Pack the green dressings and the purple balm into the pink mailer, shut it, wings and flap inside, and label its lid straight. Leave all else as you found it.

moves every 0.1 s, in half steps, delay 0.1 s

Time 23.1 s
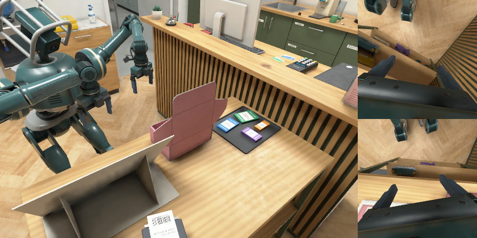C539 R419652429499600499558501581110e359609387 L456659506500600500558500582110e437599578

hold
R500496500 L500496500
R500486500e500486500 L500486500e500486500
R500474500e500472500 L500472500e500472500
R500460500e500460500 L500460500e500460500
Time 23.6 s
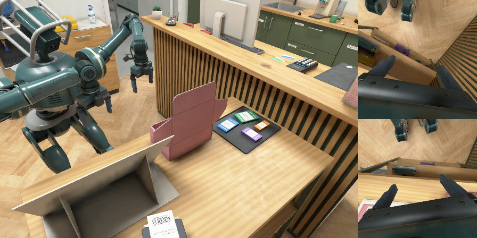C539 R419650429499600499558501581110e359608387 L456657506500600500558500582110e437598578

R500452500e500456502 L500452500e498456500
R500446500e500454502 L500448500e498454500
R500454500e500456500 L500454500e500458500
R500456500e500456500 L500456500e500456500
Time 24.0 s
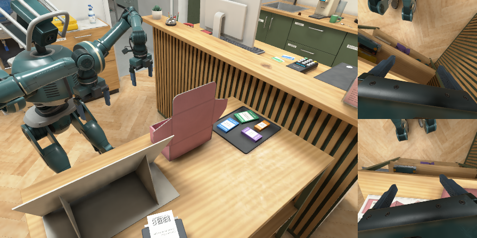C539 R419640429499600499558501581110e359599387 L456647506500600500558500582110e437589578

R500456500e500456500 L500456500e500456500
R500456500e500456500 L500456500e500456500
R500458500e500458500 L500458500e500458500
R500460500e500458500 L500460500e500458500
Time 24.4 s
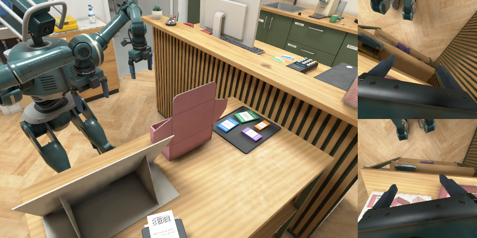C539 R419631429499600499558501581110e359589387 L456637506500600500558500582110e437580578

R500458500e500458500 L500458500e500458500
R500458500e500458500 L500458500e500458500
R500458500e500458500 L500458500e500458500
R500460500e500458500 L500460500e500458500
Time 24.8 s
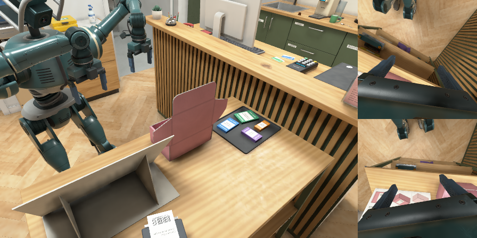C539 R419622429499600499558501581110e359580387 L456628506500600500558500582110e437571578

R500464500e500460498 L500464500e502460500
R500474500e502466498 L500474500e504464499
R500488500e500480498 L500488500
Re500494500
